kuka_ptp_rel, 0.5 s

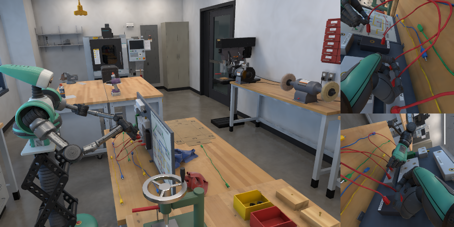R joints 39 29 -21 84 78 -73 -85, 578 -138 185, 50 19 -84, -9 98 17, 0, tips 16 36 105, 19 50 108, 7 44 65, -10 42 58, -22 42 52. L joints 55 35 -68 78 83 -29 -69, 607 58 86, 59 -8 -80, -8 98 -16, 0, tips 19 -37 106, 22 -51 108, 6 -45 64, -10 -43 57, -22 -41 52. Torso joints 383. Base. Camera 374 -1691 854, 27 91 -31, 96 -29 -4

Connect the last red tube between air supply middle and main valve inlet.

R: PTP_REL {A1 0.09, A2 -0.07, A3 -0.05, A4 -0.18, A5 -0.01, A6 0.00, A7 -0.06}
L: PTP_REL {A1 0.20, A2 -1.44, A3 0.58, A4 -2.72, A5 1.91, A6 -0.46, A7 -2.80}
L: SET_thumb({thumb_x 1.1, thumb_y -8.0, thumb_z -4.6})
L: SET_index({index_x 0.9, index_y 6.3, index_z -5.0})
